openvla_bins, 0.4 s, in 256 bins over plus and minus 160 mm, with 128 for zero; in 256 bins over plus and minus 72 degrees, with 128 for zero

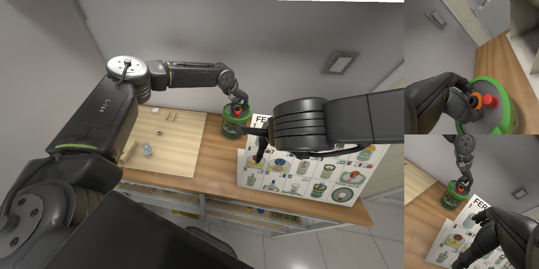R 169 33 388, 0 65 76, 41 -69 60, 81, tips 13 -10 103, 18 89 104, 3 90 105, -11 90 102, -24 88 86. L 166 -117 627, 0 63 78, -94 28 -22, 31, tips 13 -16 104, 20 -60 105, 6 -60 106, -8 -36 47, -18 -35 43. Base. Head 24 49. Camera 1422, 0 -65 -76

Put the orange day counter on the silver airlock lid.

128 128 128 128 128 128 255 128 128 128 128 128 128 128 128 128 128 128 128 128 128 128 128 128 128 128 128 128 74 128 142 132 129 121 129 128 120 130 128 128 128 128 128 128 128 128 128 128 128
